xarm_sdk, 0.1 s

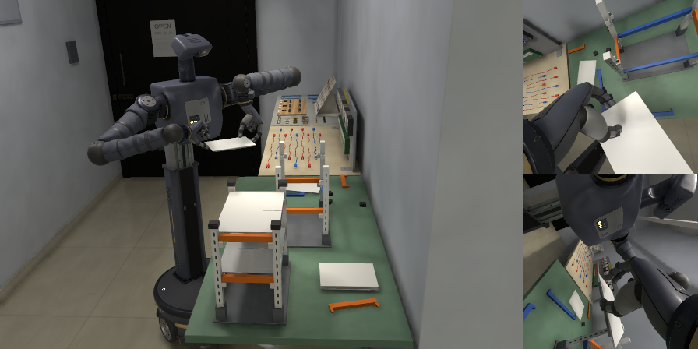R 348 -109 343, 2 74 -68, -73 47 50, 40, tips 15 20 124, 24 74 125, 7 74 125, -10 40 66, -21 39 60. L 422 45 343, -11 -45 -89, -28 -84 46, 40, tips 15 -19 125, 24 -74 125, 7 -74 125, -10 -40 66, -22 -39 60. Base. Camera 1963 -1061 903, -74 57 -36, 62 79 -4
right.set_servo_cartesian([348.2, -109.5, 343.0, 143.8, 32.9, -144.6])
right.set_gripper_position(354)
right.move_thumb(15.1, 19.5, 124.3)
right.move_index(23.6, 74.4, 125.4)
right.move_middle(6.6, 74.5, 125.3)
right.move_ring(-9.7, 40.3, 65.7)
right.move_little(-21.4, 38.9, 59.6)
left.set_servo_cartesian([421.6, 44.8, 343.3, 152.7, -2.1, -17.6])
left.set_gripper_position(354)
left.move_thumb(15.1, -19.1, 124.6)
left.move_index(24.1, -73.9, 125.2)
left.move_middle(7.0, -74.2, 125.4)
left.move_ring(-9.9, -40.5, 66.1)
left.move_little(-21.6, -39.4, 59.9)
base.move(0.0, 0.0, 0.0)

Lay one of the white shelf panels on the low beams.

right.set_servo_cartesian([354.6, -109.0, 341.0, 143.2, 33.0, -144.6])
right.set_gripper_position(334)
right.move_thumb(9.7, 21.4, 123.6)
right.move_little(-21.2, 38.9, 59.7)
left.set_servo_cartesian([427.2, 39.8, 341.2, 152.1, -1.7, -17.8])
left.set_gripper_position(222)
left.move_thumb(15.4, -18.8, 123.9)
left.move_index(23.3, -68.5, 124.6)
left.move_middle(6.5, -69.2, 124.0)
left.move_ring(-9.9, -40.5, 66.2)
left.move_little(-21.4, -39.4, 60.0)
base.move(43.0, -0.8, -2.2)
